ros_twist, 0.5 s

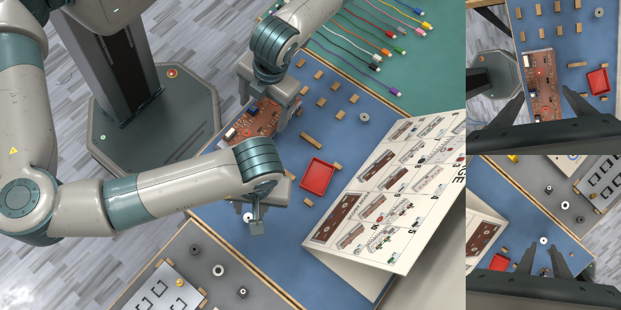R 648 -205 90, 0 1 -100, -85 -53 0, 36. L 522 -3 86, 0 0 -100, 100 0 0, 99. Base. Camera 767 -409 920, -25 31 -92, 76 65 0

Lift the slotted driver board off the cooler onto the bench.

right_twist: {linear: {x: 0.000, y: 0.000, z: 0.024}, angular: {x: 0.00, y: 0.00, z: 0.00}}
right_gripper: {position: 0.036}
left_twist: {linear: {x: 0.000, y: 0.001, z: -0.019}, angular: {x: 0.00, y: 0.00, z: 0.00}}
left_gripper: {position: 0.099}
cmd_vel: {linear: {x: 0.000, y: 0.000}, angular: {z: 0.000}}
